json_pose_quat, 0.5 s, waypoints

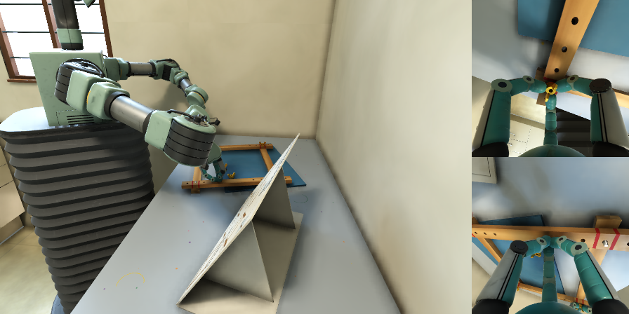R 416 -235 44, 31 1 -95, -54 82 -17, 0, tips 0 -6 146, 2 4 145, -7 1 146. L 454 111 30, 1 2 -100, 45 -89 -2, 15, tips 0 17 132, 13 -8 131, -13 -6 132. Base. Camera 131 -1026 500, 38 83 -41, 91 -40 1
{"right": {"position": [0.416, -0.235, 0.044], "rotation": [0.153, -0.295, 0.942, -0.043], "gripper": 0.000, "thumb": [0.000, -0.006, 0.146], "index": [0.002, 0.004, 0.145], "middle": [-0.007, 0.001, 0.146]}, "left": {"position": [0.454, 0.111, 0.030], "rotation": [0.011, -0.972, -0.234, -0.010], "gripper": 0.015, "thumb": [0.000, 0.017, 0.132], "index": [0.013, -0.008, 0.131], "middle": [-0.013, -0.006, 0.132]}, "base": [0.000, 0.000, 0.000]}

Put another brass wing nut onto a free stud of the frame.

{"right": {"position": [0.416, -0.236, 0.040], "rotation": [0.149, -0.294, 0.943, -0.043], "gripper": 0.031, "thumb": [0.000, 0.017, 0.130], "index": [-0.023, -0.013, 0.122], "middle": [0.024, -0.014, 0.120]}, "left": {"position": [0.456, 0.113, 0.030], "rotation": [0.002, -0.914, 0.405, -0.006], "gripper": 0.000, "thumb": [0.000, 0.011, 0.130], "index": [0.003, -0.001, 0.123], "middle": [-0.006, -0.006, 0.128]}, "base": [0.000, 0.000, 0.001]}
